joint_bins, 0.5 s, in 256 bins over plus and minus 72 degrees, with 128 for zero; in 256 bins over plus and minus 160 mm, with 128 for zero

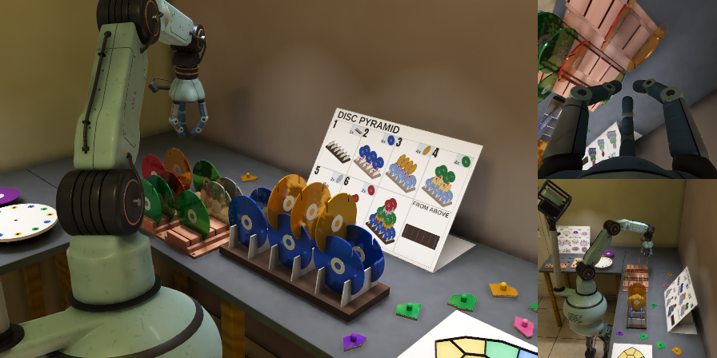R joints 41 30 74 9 69 23, 439 -359 194, 4 4 -100, 39 -92 -2, 19, tips 0 -18 146, 16 9 146, -15 9 146. Torso joints 257. Base. Camera -989 231 687, 79 -47 -38, -51 -86 1

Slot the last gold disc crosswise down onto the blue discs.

121 141 113 126 128 150 34 128 128 128 128 128 128 128 128 128 128 128 128 128
